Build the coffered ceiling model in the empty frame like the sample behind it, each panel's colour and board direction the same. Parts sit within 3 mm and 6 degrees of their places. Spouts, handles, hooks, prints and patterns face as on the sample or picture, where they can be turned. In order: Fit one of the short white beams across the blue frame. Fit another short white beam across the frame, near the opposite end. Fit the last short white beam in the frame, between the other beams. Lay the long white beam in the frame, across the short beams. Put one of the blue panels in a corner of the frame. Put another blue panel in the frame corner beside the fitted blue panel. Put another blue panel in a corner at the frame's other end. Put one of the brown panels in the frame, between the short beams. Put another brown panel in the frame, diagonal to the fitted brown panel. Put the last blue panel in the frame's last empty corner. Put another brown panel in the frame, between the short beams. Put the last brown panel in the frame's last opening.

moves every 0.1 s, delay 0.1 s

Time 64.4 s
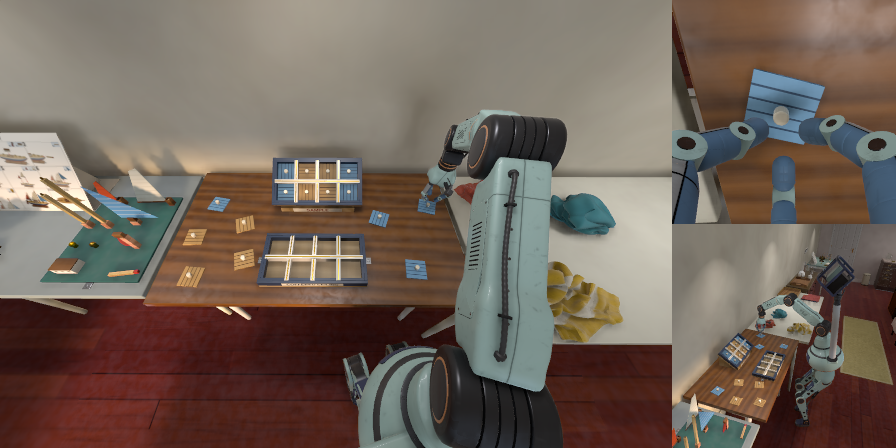C554 R596660406500600499415500553026t500479647i518511646m481510647e573554334

R500500500
hold
R500501500
R500506499
R500512497
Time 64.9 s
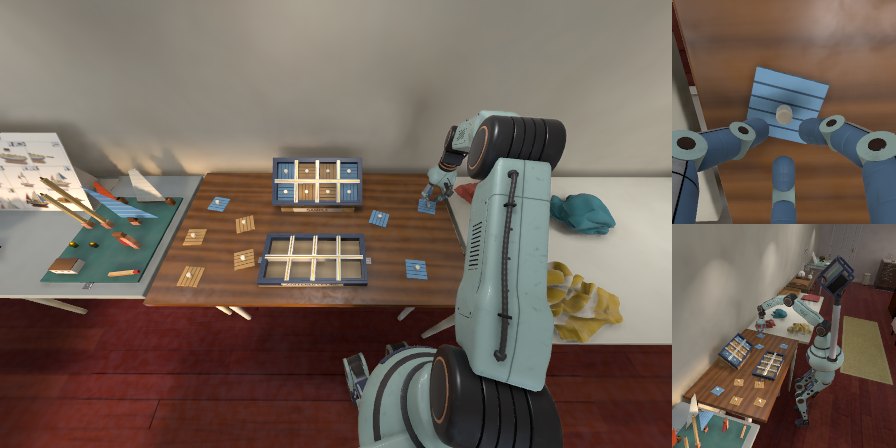C554 R597660406500600500415500553026t500479647i518511646m481510647e573555334

R500516497
R500516499t500506500i495497500m505497500
R499515500t500503500i499499500m502499500
R500512500t500505498i494496497m507496497
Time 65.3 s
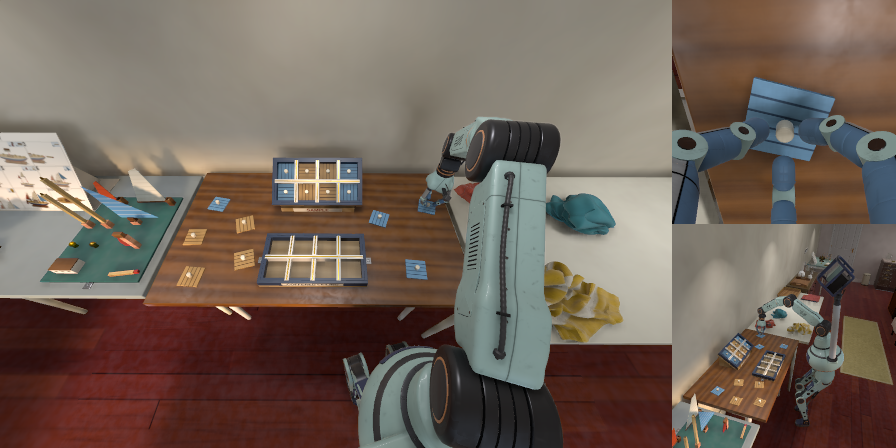C554 R597667405500600500415500553024t500480647i517510647m482510647e574558336

R500507499t500505500i496497500m505498500
R500502500i497498501m503498501
Ri498499501m502499501
Rt500501500i499500500m501499500
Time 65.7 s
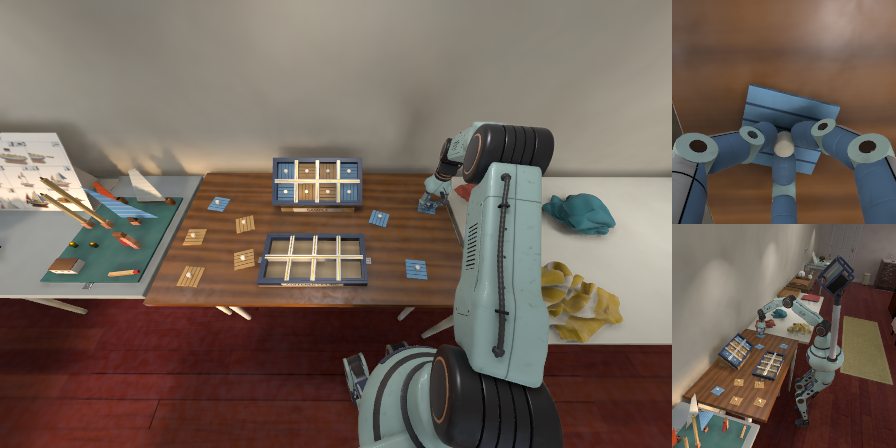C554 R596670405500600500415500553013t500486647i513507646m487507647e574560336

Rt500504497i494497496m506497496
Rt500508495i489494493m511494493
Rt500510495i487492492m513493492
hold
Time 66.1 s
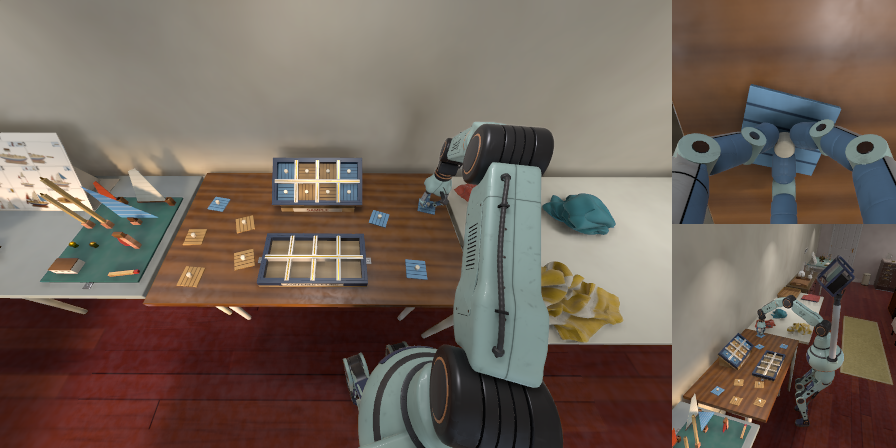C554 R596670405500600500415500553010t500487646i511507646m489506646e574560336

R500498500
R499490499
R497481497500501500500
R488473490500505500500
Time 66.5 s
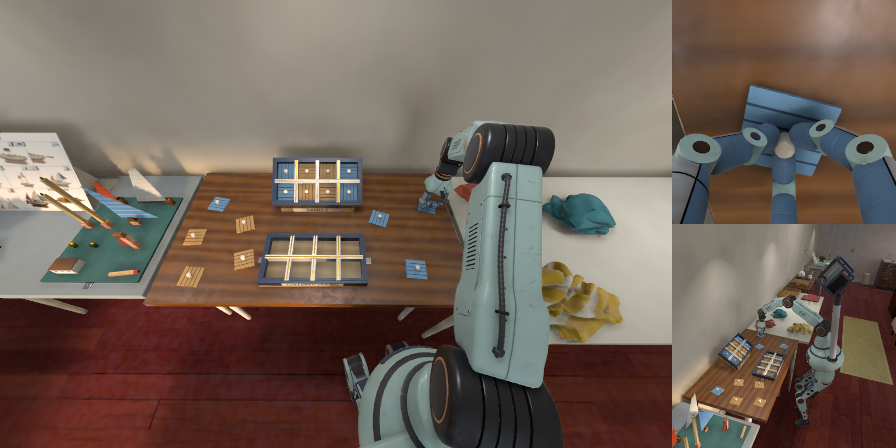C554 R596668405500600500415500553009t500488646i511507645m489506645e573558336

R478472481499510500500
R468480472499514499500
R462490466499517499500
R459496464498518499500
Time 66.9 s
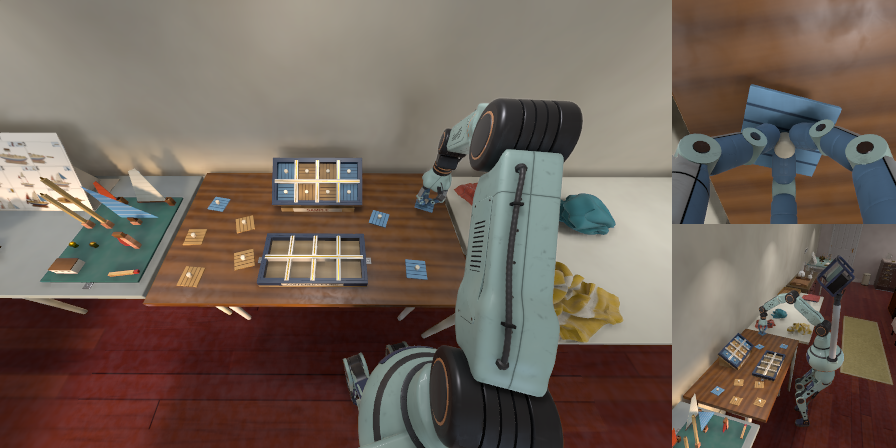C554 R587658398501600500423501564009t500488646i511507645m489506645e568545329

R459499464498519499500
R459500464499519499500
R459500464499518499500
R458500464499518499500
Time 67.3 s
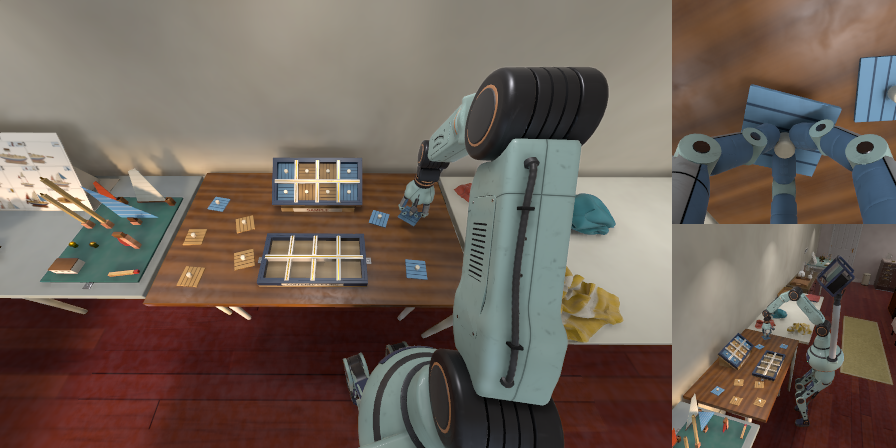C554 R570657382503600498444503583009t500488646i511507645m489506645e558533322

R459500464499518499500
R459499464499519499500
R459499464499519499500
R459500465499519499500
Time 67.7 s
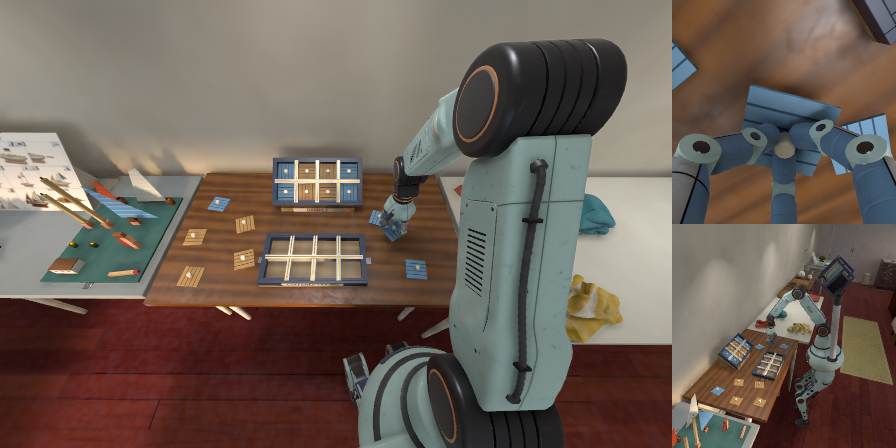C554 R551657365505600497470504595009t500488646i511507645m489506645e549526314

R460500465499518499500
R459500464499518499500
R459500464499519499500
R461501466499518499500
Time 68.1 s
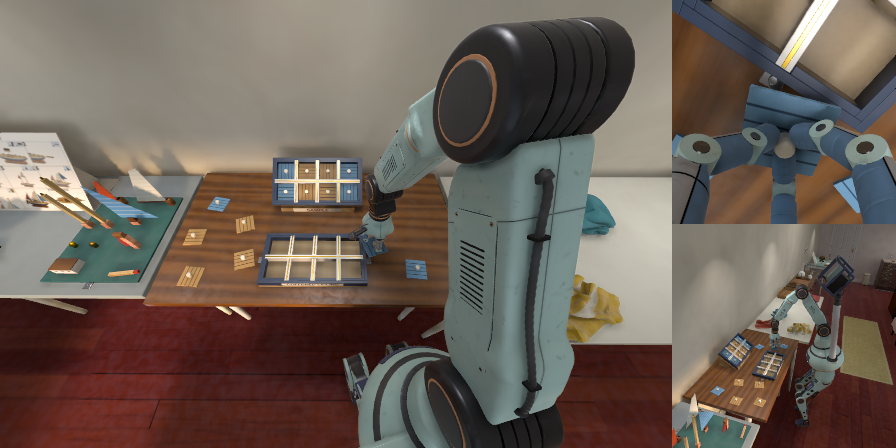C554 R533657349506600495497505600009t500488646i511507645m489506645e540521307

R464502468499517499500
R472505476500513499500
R483508485500508500500
R492506493499504500500
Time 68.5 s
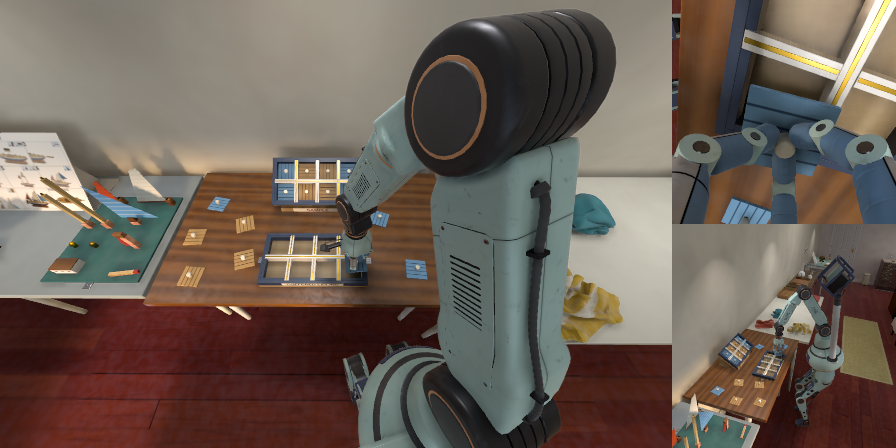C554 R518658336507600494521505598009t500488646i511507645m489506645e533520302

hold
hold
R501500500500500501500
hold
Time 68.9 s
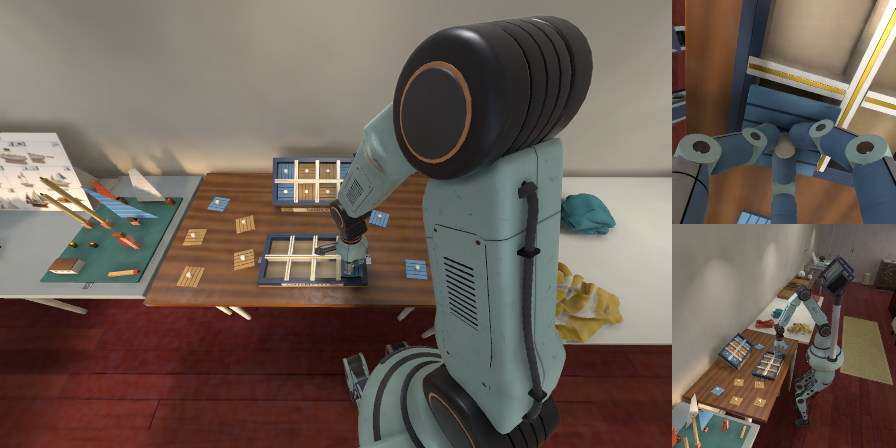C554 R516660334507599493525505597009t500488646i511507645m489506645e531521303

hold
R500505500
R499509501499500500500
R498508502
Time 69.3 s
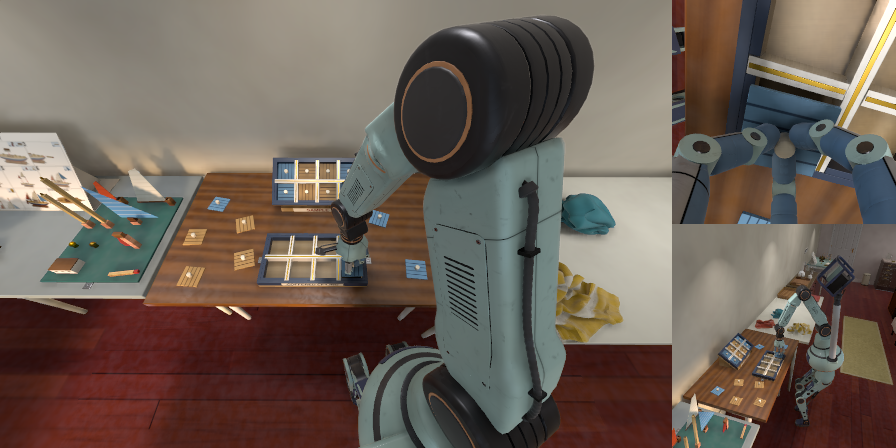C554 R516661334506600493525505597009t500488646i511507645m489506645e531521303

R497504503
R498503502502500502500
R500505500504500503500
R502507499505500505500m513495493
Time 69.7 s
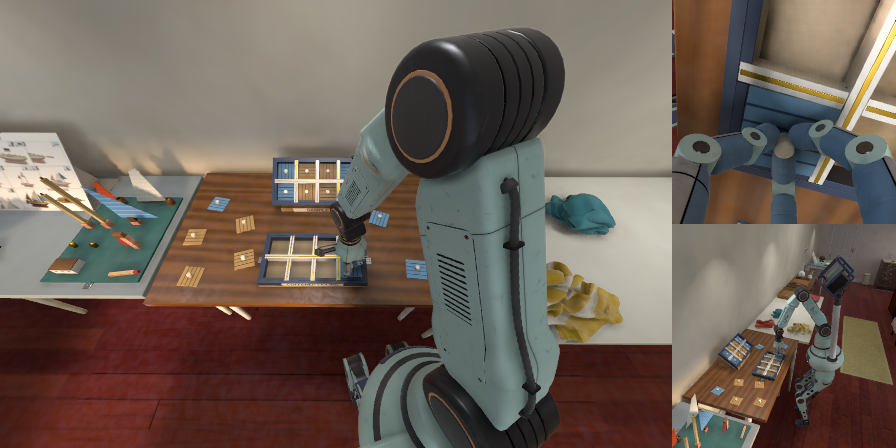C554 R515663335505600493525506597009t500488646i511506645m489506645e530523305

R502509499505500505500
R502509499
R501508499
R501506499
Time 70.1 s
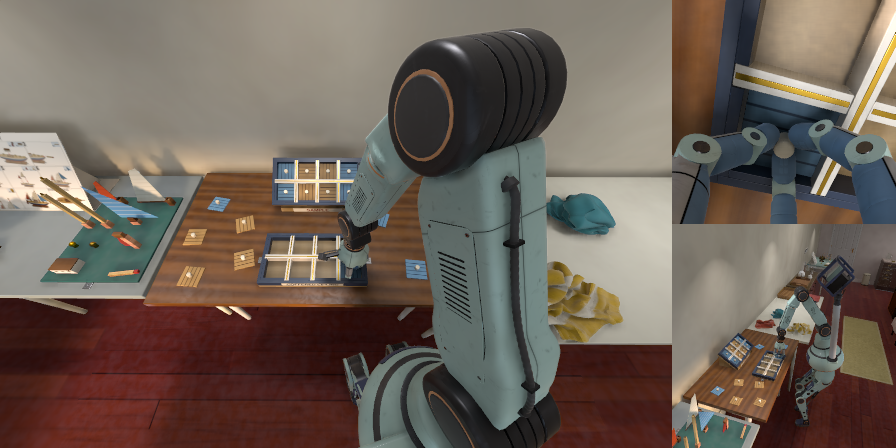C554 R515667334500600499524501597009t500488646i511506645m489506645e531523306

R501504500
hold
R500503499500500501500t500510495m511495494
hold
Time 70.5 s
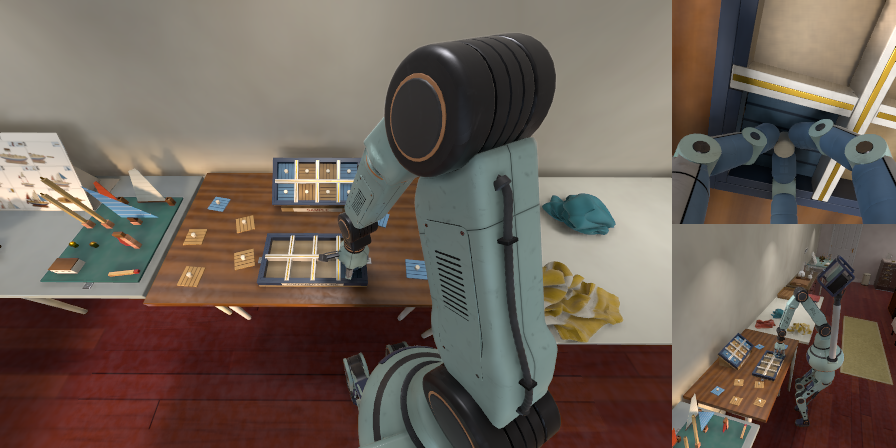C554 R516668335500600499525501597009t500488646i511506646m490506645e530524307

hold
R501501499t500507496i491495495m508496496
R501500500t500502499i497498499m503499499
Rt500499500i501500500m499500500
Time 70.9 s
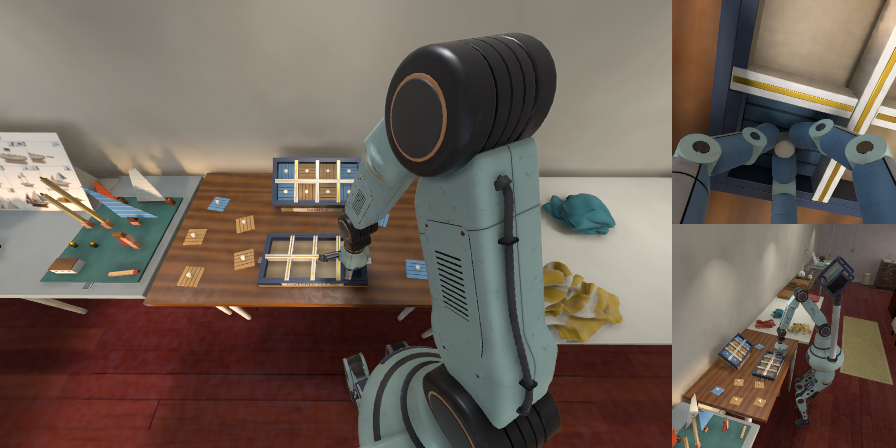C554 R515668334500600500525501597010t500487646i512506646m490506645e530524307

R501500499t500497500i502502500m497502500
Rt500495500i503503500m495503500
Rt500493500i505504500m492504501
Rt500495500m490505502
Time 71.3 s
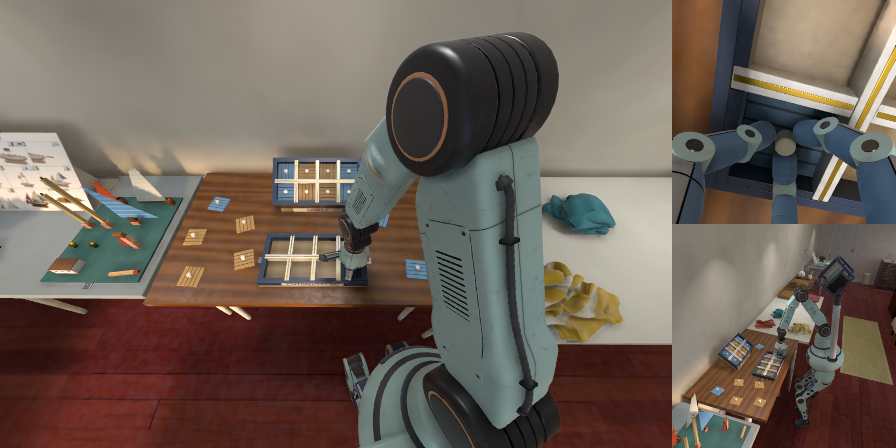C554 R515668334499600499524501597015t500483646i515509646m489507644e531524307

R501499500i502501500m489506502
R501493500m488506503
R503486500m489505503
R515478500500497500500
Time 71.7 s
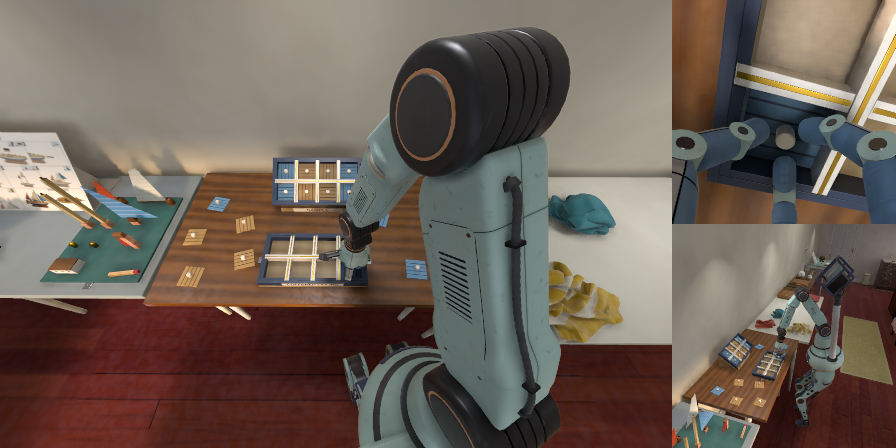C554 R516666334499600499525501597027t500479646i518510646m480512646e531523306

R528476501500494500500i499500500m500500499
R541483502500491500500t500504499i495497498m508496497
R549494502500490499500t500501500i499499500m503499499
R552499502500489499500t500504499i495497498m506497498
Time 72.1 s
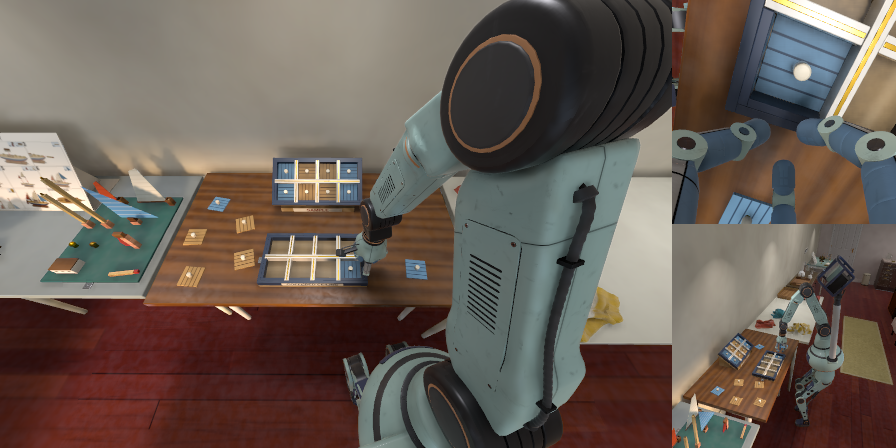C554 R530657335499600499514501599024t500481646i516509645m480511645e539516300

R552500502500489499500t500497501i503502501m501500501
R553500502500488499500t500497501
R553501501501488499500
R551502501501489499500
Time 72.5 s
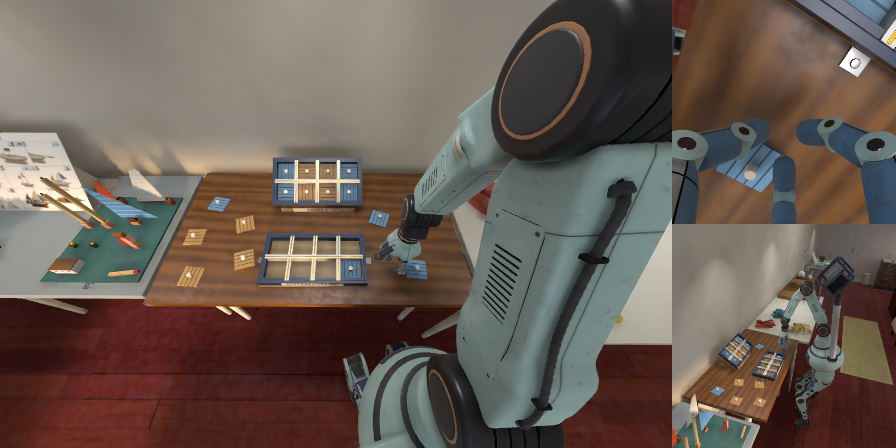C554 R553657336499600499497500600025t500479646i517510646m482511646e550515300

R546503501500490499500
R535507501500493499500
R522510501500495498500
R510507501
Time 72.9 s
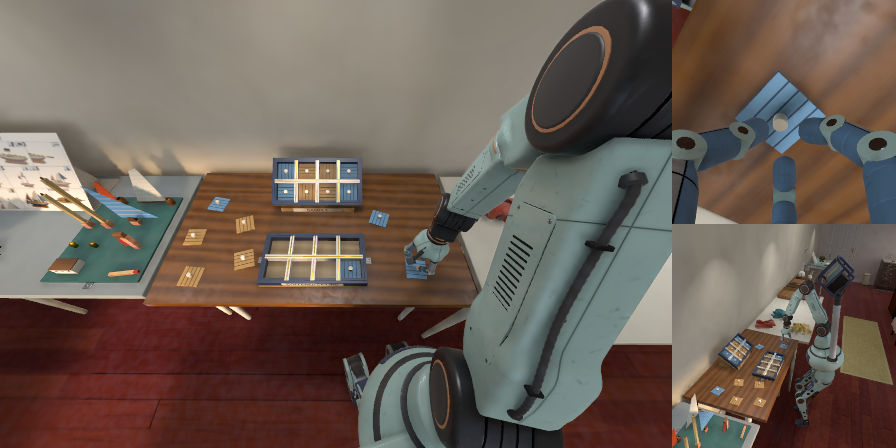C554 R570659336499600500485500599027t500479646i518510646m482511646e558517302

hold
R500500500500500500500
hold
hold
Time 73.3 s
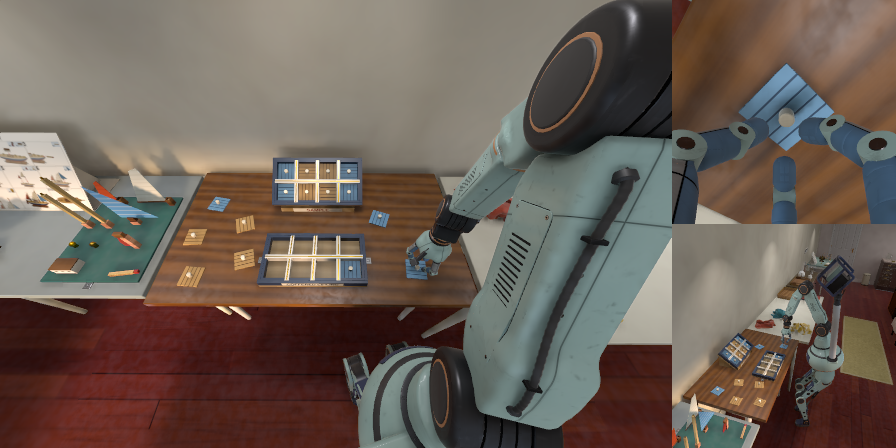C554 R572660336500600500483500599027t500479646i518511646m482511646e560518304

R500506501
R499513501
R499517501
R500517501t500506500i496497500m504497500
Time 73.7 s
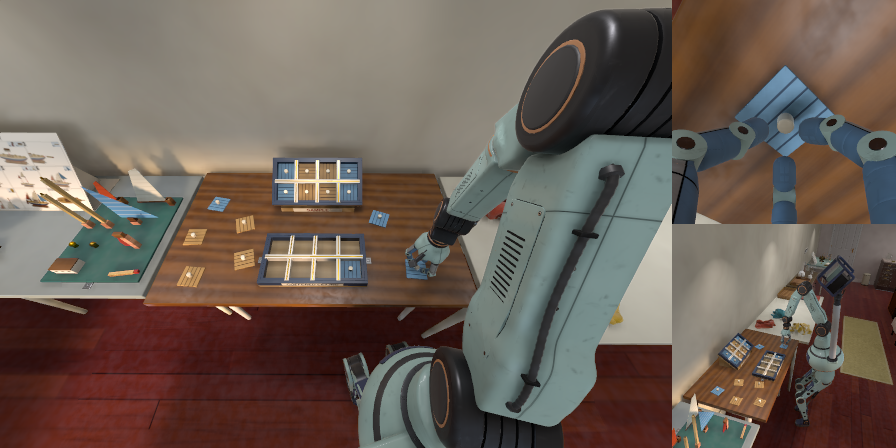C554 R572664337500600500483500599027t500479646i518511646m482511646e560520306

R500516500t500504500i499499500m502499500
R500513499t500505498i494497498m506496498
R500508499t500505500i496498500m504498500
hold
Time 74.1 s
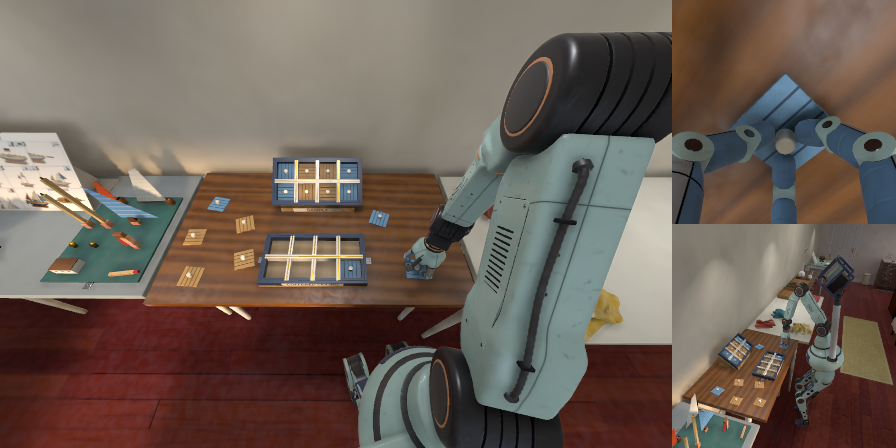C554 R572671337500600500483500599017t500484646i514508646m486508646e561524312

Ri498499501m502499501
Ri496498500m503498500
Ri499500500m500499500
Rt500505498i495497497m505497497
Rt500509496i490494494m510494494
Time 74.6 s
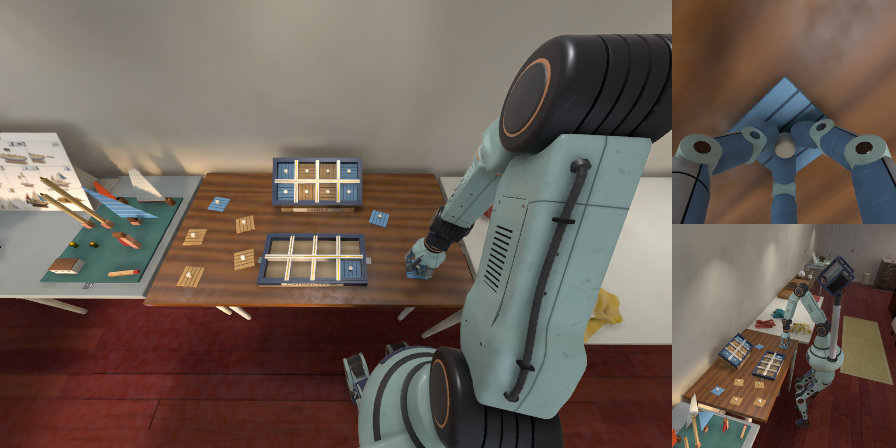C554 R572671337500600500483500599012t500487647i512507647m487507647e562525313

Rt500511494i487492492m513492492
R500498500
R499490501
R496481502
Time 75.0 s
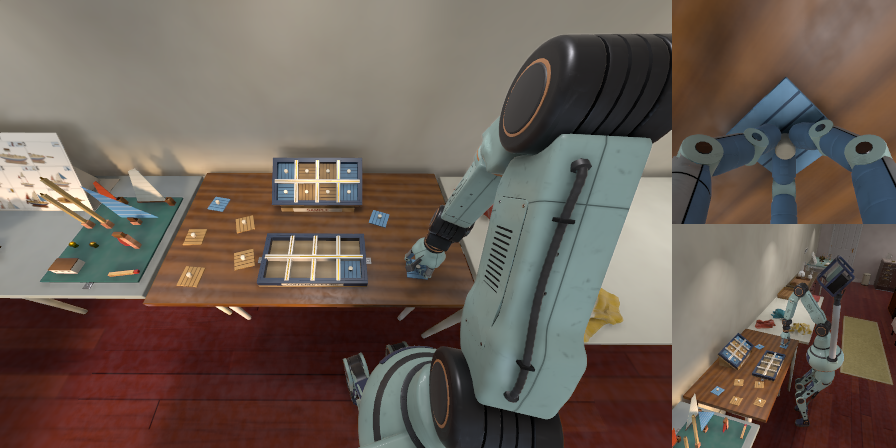C554 R572670337500600500483500599009t500489646i511507646m488507646e562525312

R485473505501499499500
R472471509501498499500
R459479513501497499500
R452490515501497499500
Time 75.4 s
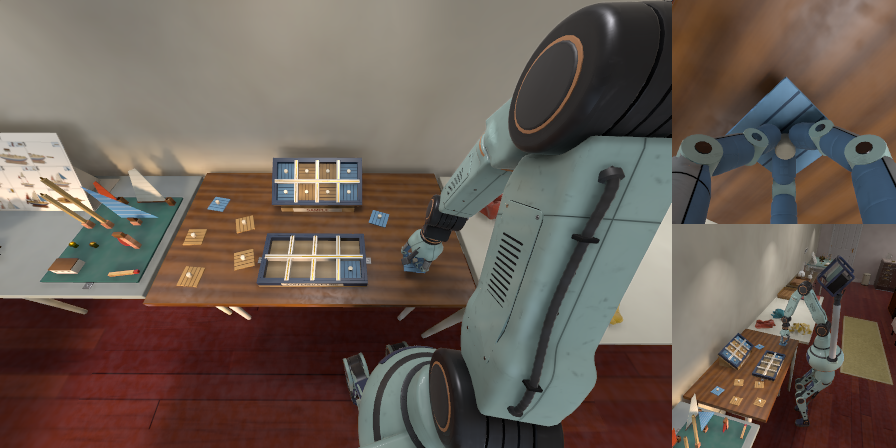C554 R565660339501600501482499598009t500489646i511507646m488507646e556518304

R448497517501497499500
R448500517502497499500
R447501517502497499500
R448501516501498499500
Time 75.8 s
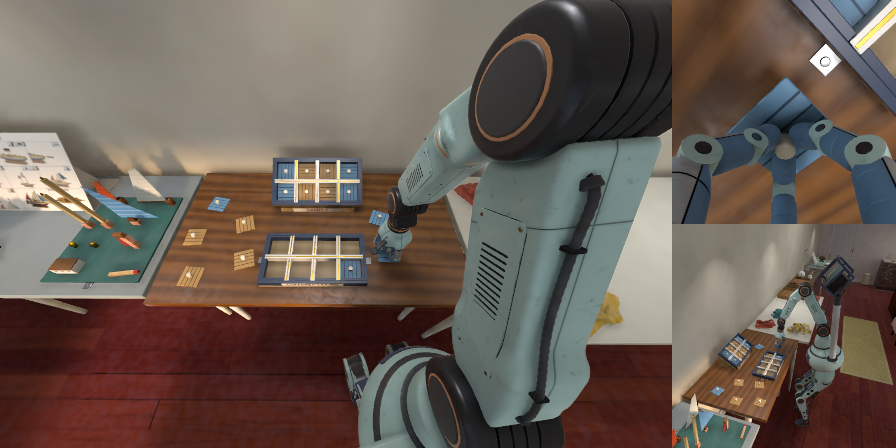C554 R543657346504600503477498597009t500489646i511507646m488507646e545518303

R449501516501498499500
R453502515502497499500
R465506511
R478508507501499500500
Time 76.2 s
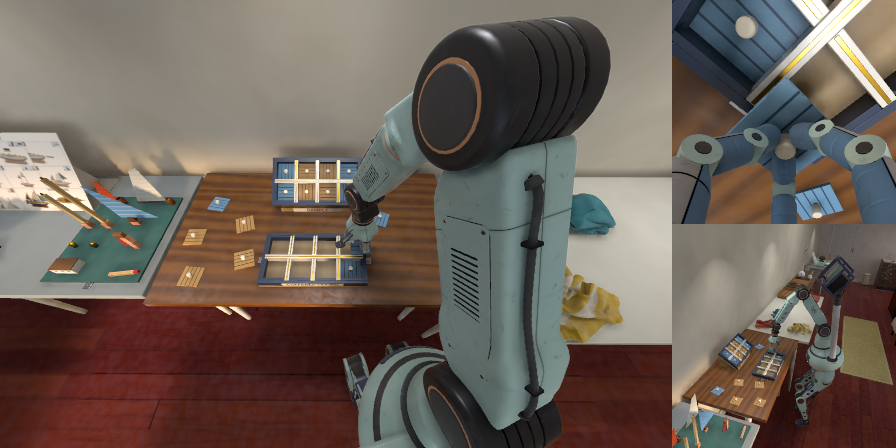C554 R521658353507600506473496596009t500489646i511507646m488507646e535522306

R490506504
R497502501
hold
hold
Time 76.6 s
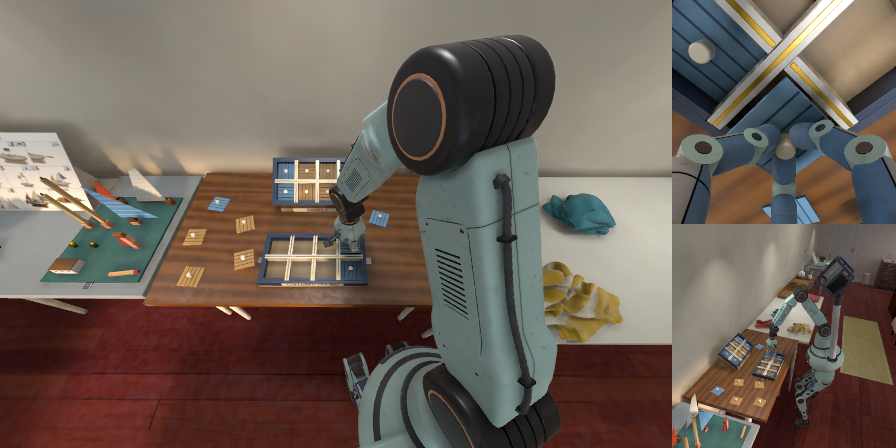C554 R515660355507600506472496596009t500489646i511507646m488507646e531525308

R501504500
R501508500
R500507498
R498504497
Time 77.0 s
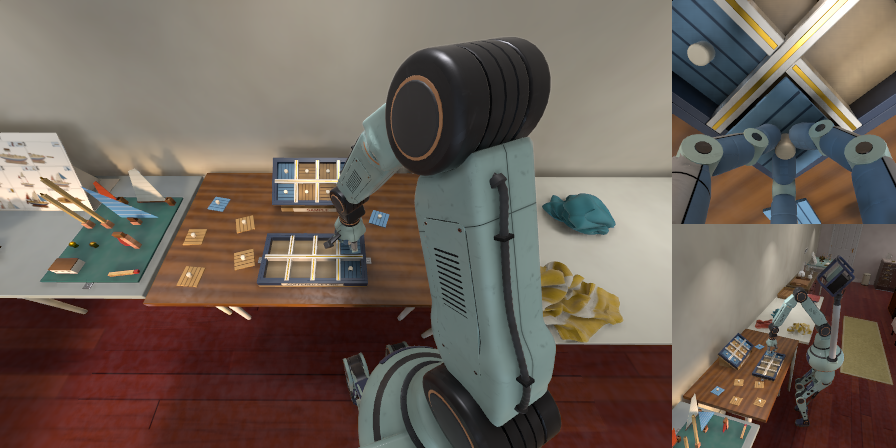C554 R515662355507600506472496596009t500489646i511507646m488507646e531525309

R498504498498500501500
R500505500497500502500
R502508502496500504500t500509496m513493493
R502509503495500505500
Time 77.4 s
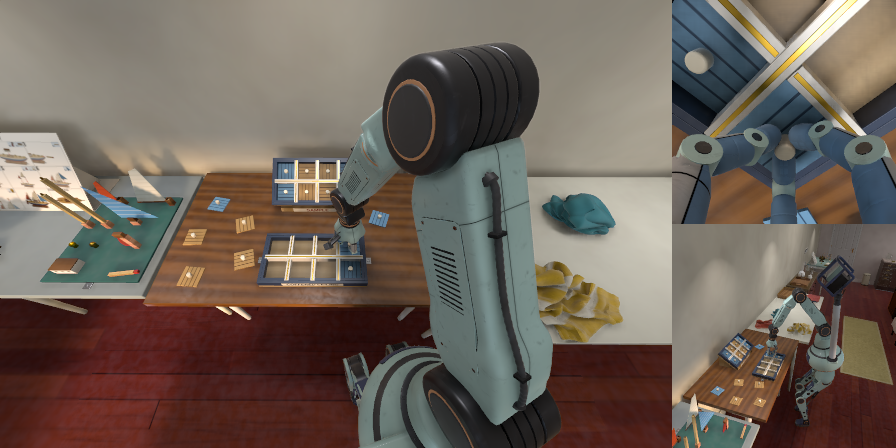C554 R515664354505600504472498596009t500489646i511507646m488507646e530527310

R502509502
R501508501
R500506500
hold
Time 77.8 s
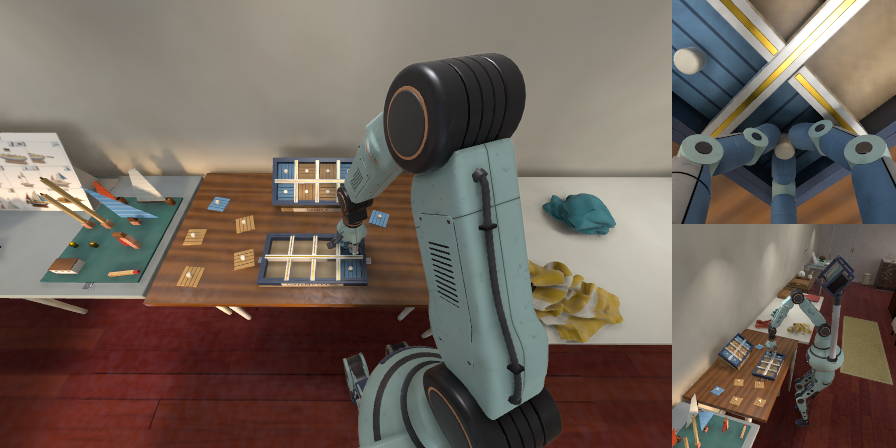C554 R515668354501600499472501596009t500488646i511506646m488507646e531530314

hold
Rt500507496i492495495m510495495
R500500500t500502499i497498499m503498499
Rt500499500i501501500m499500500
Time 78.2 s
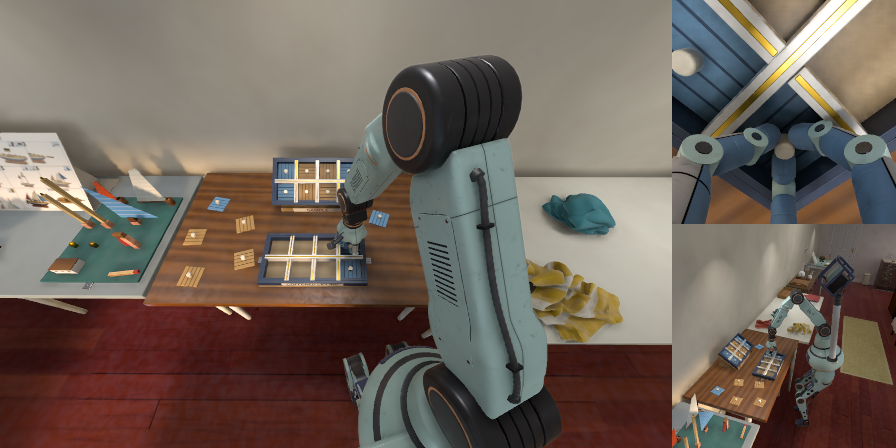C554 R515668355501600500472501596009t500488646i511506646m488507646e531530315

Rt500497500i503502500m497502500
Rt500495500i504503500m496503500
Rt500492500i507504500m494504500
Rt500491500i509505501
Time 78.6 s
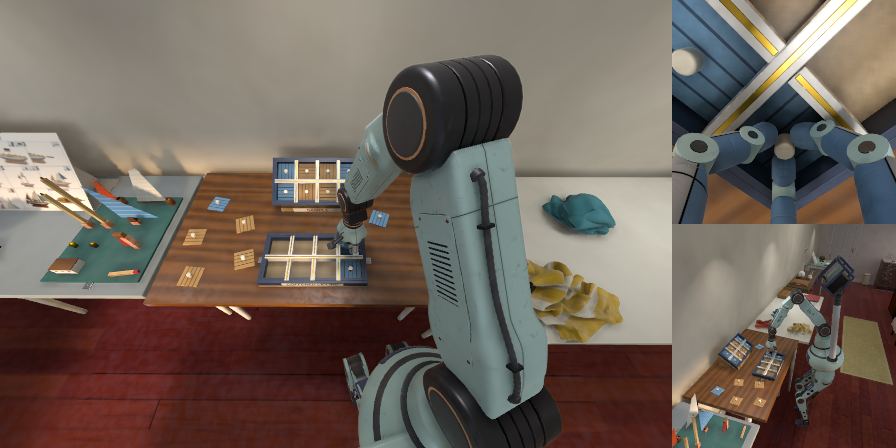C554 R515668355501600500472501596014t500485646i512507645m486508646e531530314

R499500501t500493500i510505501
R499493501t500499500i510505502
R500484502i511505503m501500500
R509477511500499500500i503501502
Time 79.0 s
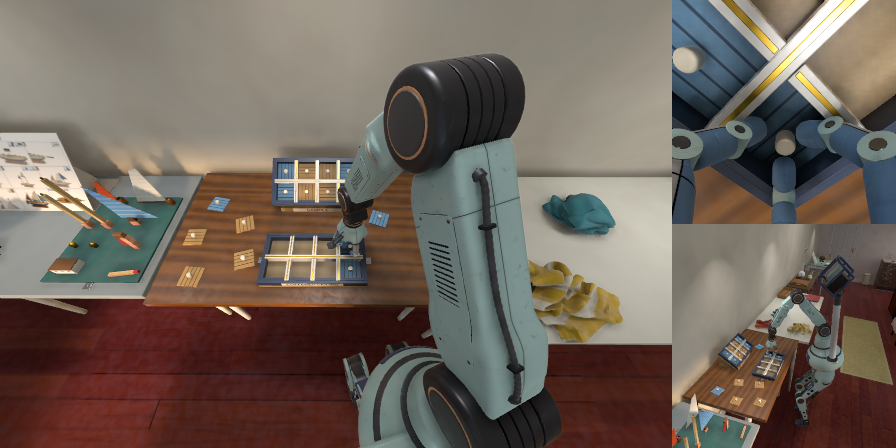C554 R515667355501600500472501596029t500477646i519511645m481511646e532529314

R520475522500497500500i500501500m501500500
R528483533500496500500t500504499i493497498m505497498
R532494539500495500500t500501500i498499499m500499500
R535500541500495500500t500504499i494496498m505497498
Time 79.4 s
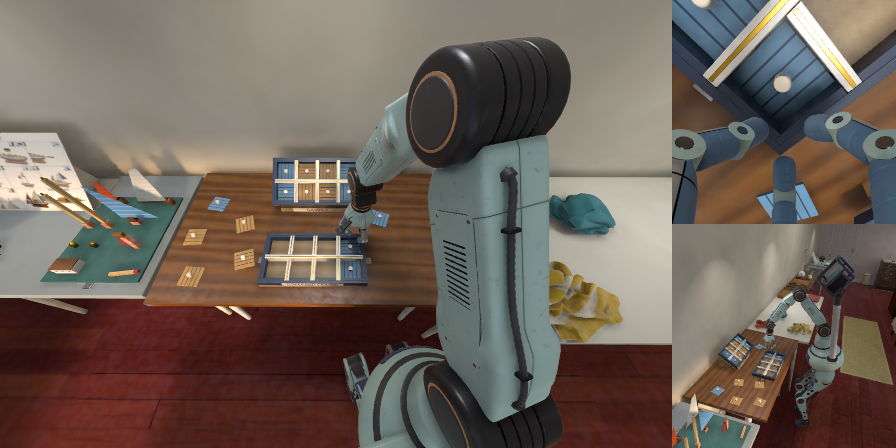C554 R523657364500600500468500595028t500479646i521512646m483510646e537526312

R535500541500495500500t500498501i499499501m498501501
R533501540501495500500
R532503538501495500500
R524507528m498501501
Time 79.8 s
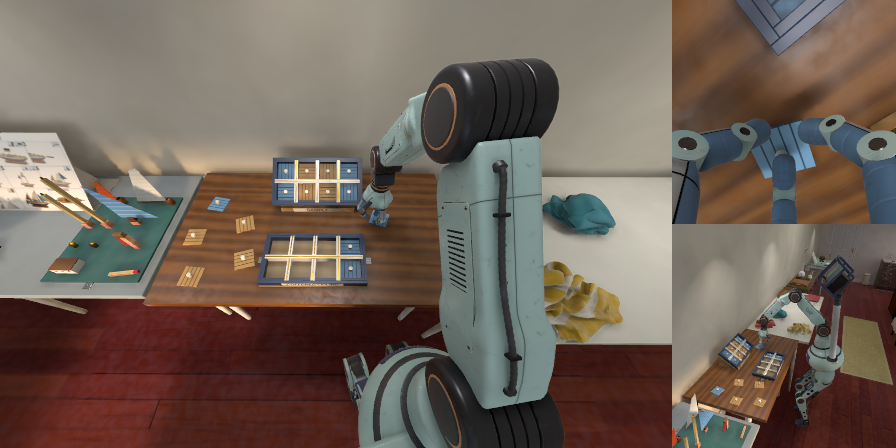C554 R538657382500600499461500592024t500480646i518510646m483510646e544533321

R515510517501498499500
R507507508
hold
R500500500500500500500
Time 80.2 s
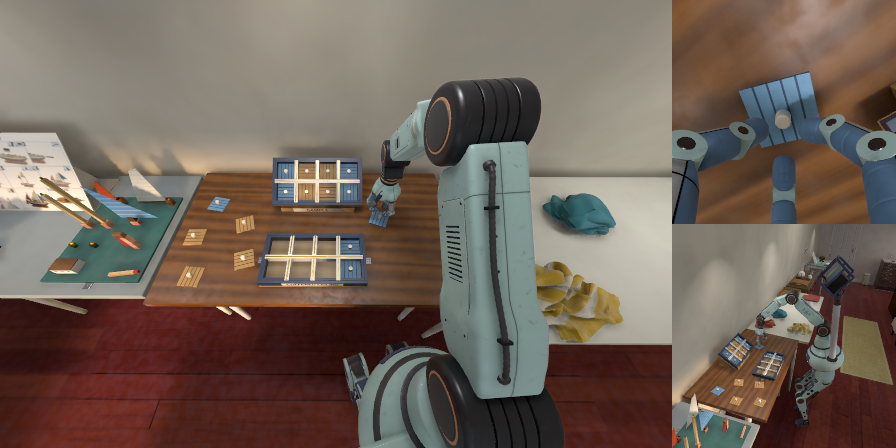C554 R546660390500600500458500591026t500479647i518510647m482511647e548539326

hold
hold
R500506500
R500512499
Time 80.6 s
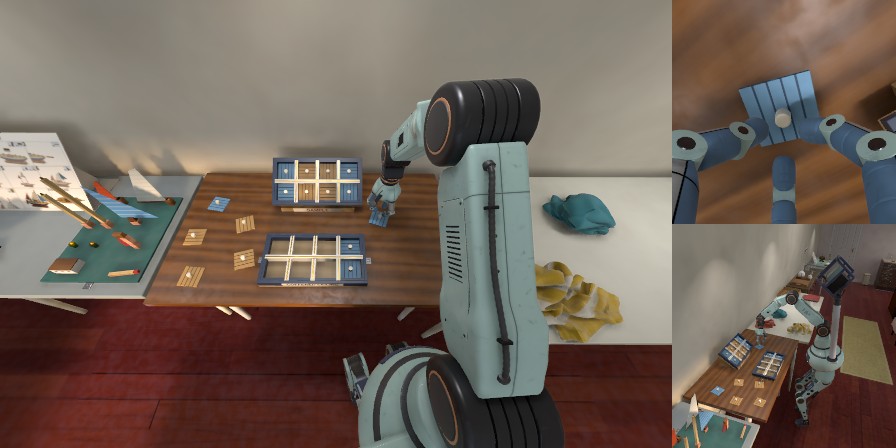C554 R546661390500600500458500591026t500479647i518510647m482511647e548539326

R500517499
R500517500t500506500i495497500m505497500
R500515500t500502499i498499499m502499499
R500512500t500506498i493496497m507496497
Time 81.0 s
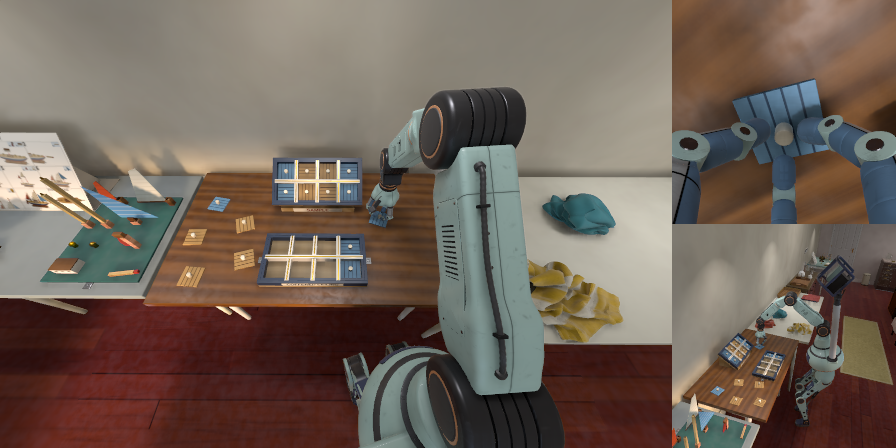C554 R546668390500600500458500591022t500481647i516509647m484510647e547543329

R500507500t500505500i496498500m504497500
Rt500503501i498499501m502499501
R501500500t500503501i498499501m502499501
Rt500498500i496498500m504498500
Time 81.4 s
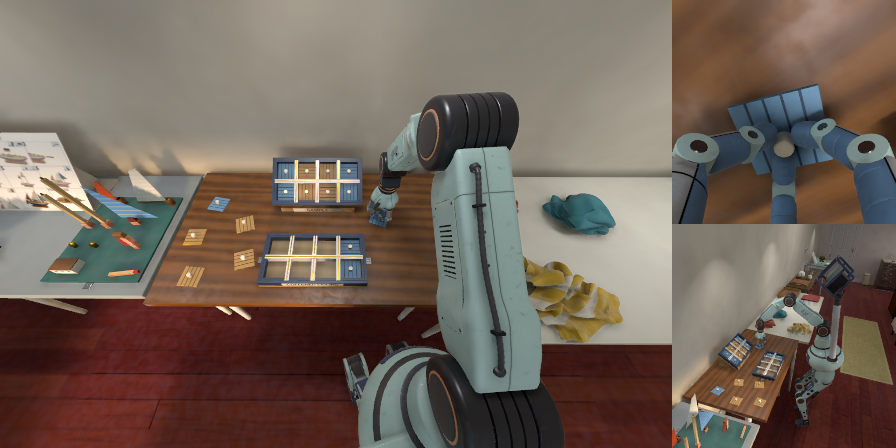C554 R546670390500600500458500591014t500486647i513507646m487507646e547545330

R500500500t500503498i496498498m504498498
Rt500507496i492495495m508495495
Rt500512494i488493492m512493492
Rt500511495
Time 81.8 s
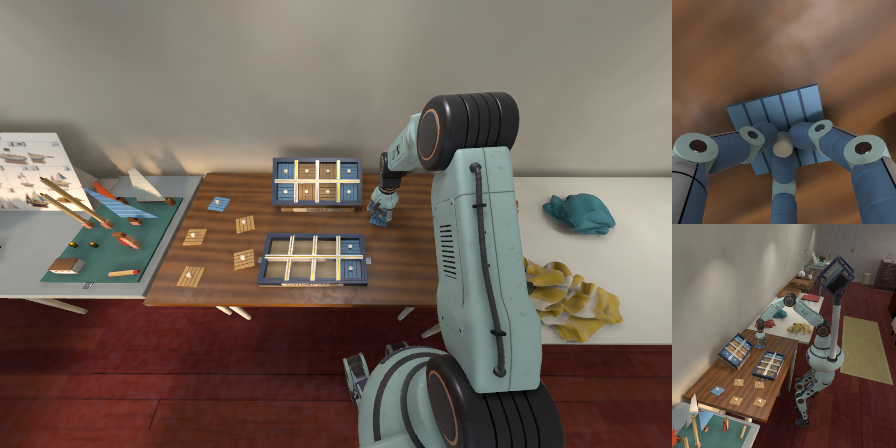C554 R546670390500600500458500591010t500486646i511506646m489506646e547545330

R500499500
R500491500
R498482499m510493494
R488475495500498500500
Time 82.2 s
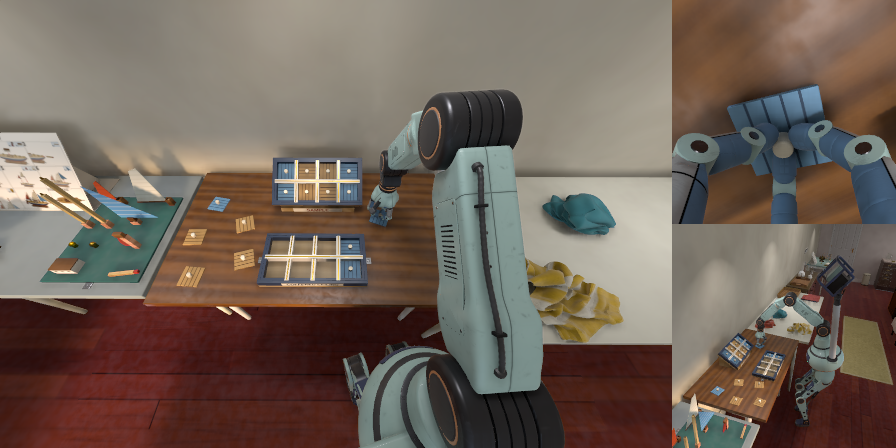C554 R546668390500600500458500591009t500487646i510506646m490506646e547544329

R476472491500497501500
R465479487501496501500
R457489483501495501500
R454496482500495501500i490492494
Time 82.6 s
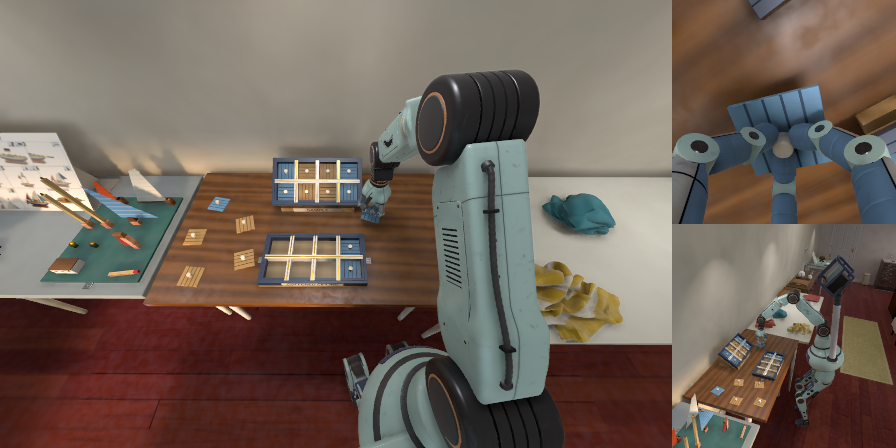C554 R534658386499600501453499588009t500487646i510506646m490506646e543536323

R452498482500495501500
R452500482501495501500
R453500482501495501500
R453500482501495502500
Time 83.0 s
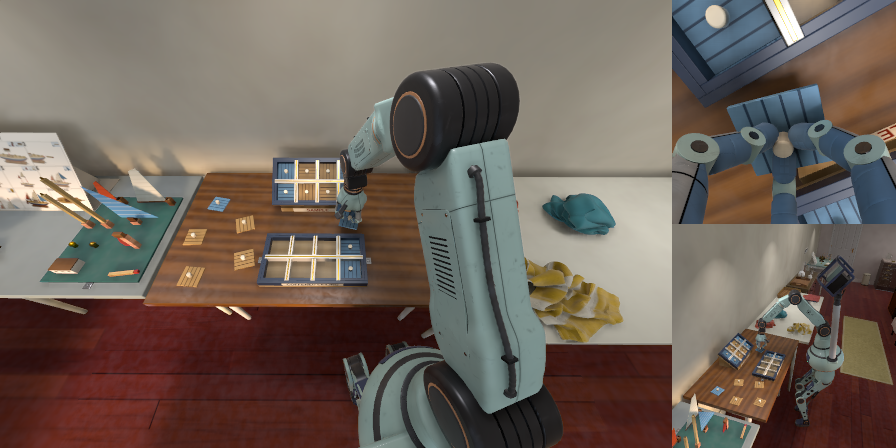C554 R513657377498600502446497584009t500487646i511506646m490506646e534533318

R453500482500495502500
R452500482500495501500
R453500482501495501500
R453500482501494502500m510492493
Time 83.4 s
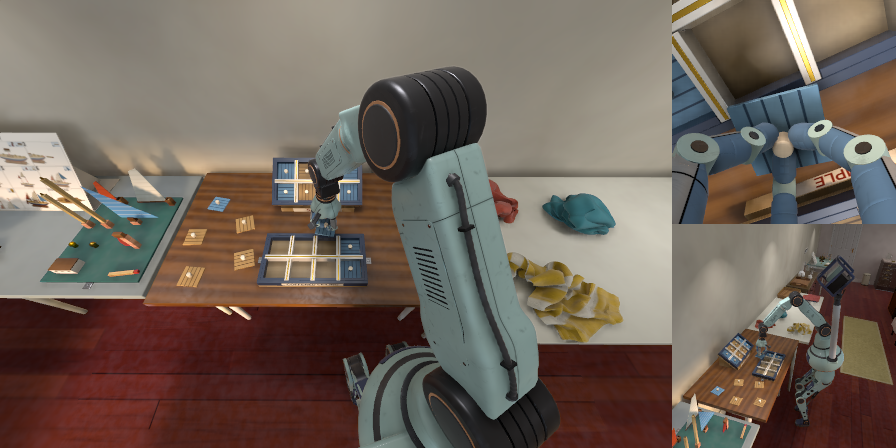C554 R492657369497600503440496580009t500487646i511506646m490506646e525533314

R452500482501494502500
R452500482501495501500
R452500482501495501500
R455501483501495501500
